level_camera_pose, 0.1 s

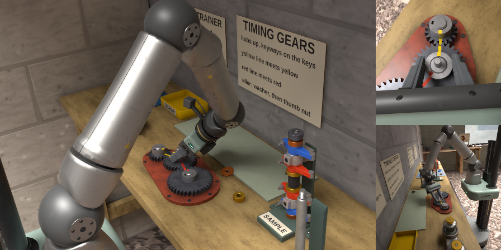R -77 661 1067, -63 69 35, 49 0 87, 41. Camera 701, -4 47 88, 100 8 0
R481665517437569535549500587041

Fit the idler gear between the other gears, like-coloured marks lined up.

R481665517437569535549500587056
